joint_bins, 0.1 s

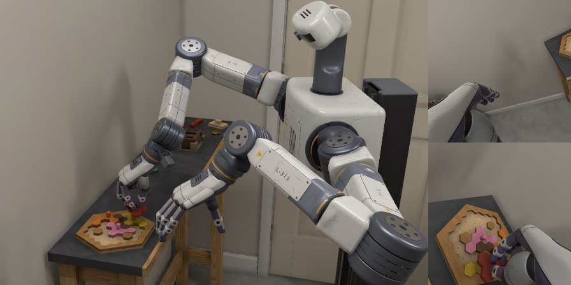R joints 108 32 -123 116 56 -62 87, 529 -109 934, -4 -11 -99, 99 12 -5, 3, tips 15 37 125, 24 53 125, 7 57 125, -10 41 60, -21 41 54. L joints 73 85 -50 141 77 -84 55, 401 300 1090, 0 0 -100, -100 0 0, 96, tips 15 12 123, 21 -106 124, 4 -106 125, -13 -107 122, -28 -104 102. Torso joints 695. Base. Camera 473 1265 1672, -11 -92 -38, -99 11 2

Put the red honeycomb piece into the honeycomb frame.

128 126 128 120 141 144 96 0 128 128 128 128 128 128 128 128 128 128 128 128 128 128 128 128 128 128 128 128 128 128 255 128 128 128 128 128 128 128 128 128 128 128 128 128 128 128 127 128 128 128
